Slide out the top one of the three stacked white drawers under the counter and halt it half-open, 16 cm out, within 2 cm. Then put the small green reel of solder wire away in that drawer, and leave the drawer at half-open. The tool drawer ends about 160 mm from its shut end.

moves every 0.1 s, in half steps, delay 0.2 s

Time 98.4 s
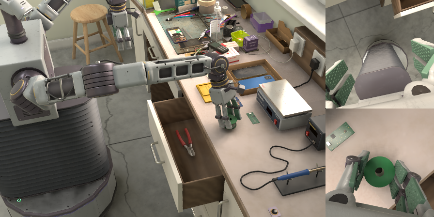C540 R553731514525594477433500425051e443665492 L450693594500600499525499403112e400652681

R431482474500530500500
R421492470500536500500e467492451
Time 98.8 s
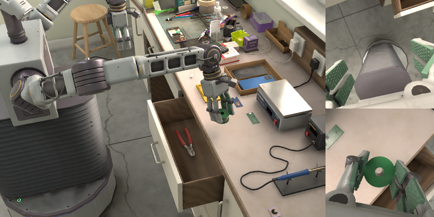C540 R541724510522594473421501438051e435660483 L450693594500600499525499403112e400652681

R416496470499538503500
R421500472499536503500
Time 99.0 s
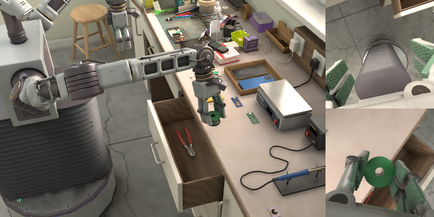C540 R532724506518594471413501450051e430660477 L450693594500600499525499403112e400652681

R436514476499530503500
R453534485500522500500
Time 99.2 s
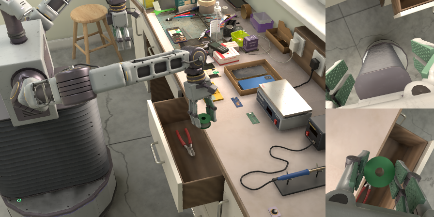C540 R524724503513594468408500462051e427659472 L450693594500600499525499403112e400652681

R471546492500512500500
R485544495501506502500
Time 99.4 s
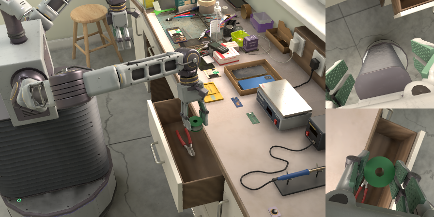C540 R518726501510594467404500471051e424660470 L450693594500600499525499403112e400652681

R496526500
R496510502
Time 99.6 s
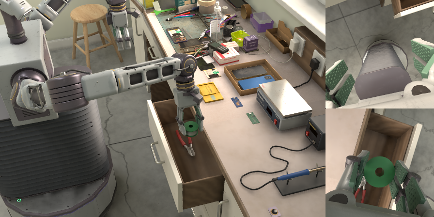C540 R516732500509594467403500475051e424661468 L450693594500600499525499403112e400652681

R496498502499500498500
hold
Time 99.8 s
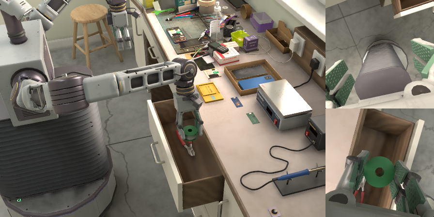C540 R515734500508594467403500475051e425662469 L450693594500600499525499403112e400652681

hold
R501504493
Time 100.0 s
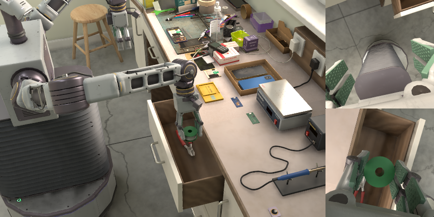C540 R515735500508594467403500475051e425662468 L450693594500600499525499403112e400652681

R505516481
R509536459
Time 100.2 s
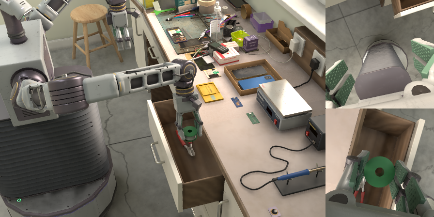C540 R515735500509594467403500475051e425662468 L450693594500600499525499403112e400652681

R514556440
R514576438
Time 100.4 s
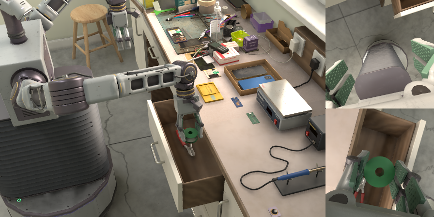C540 R516737497508594467403500475051e425664467 L450693594500600499525499403112e400652681

R512592450
R507602469
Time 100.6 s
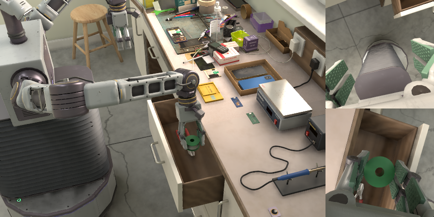C540 R518742492508594467403500475051e425666466 L450693594500600499525499403112e400652681

R502608488
R497606499
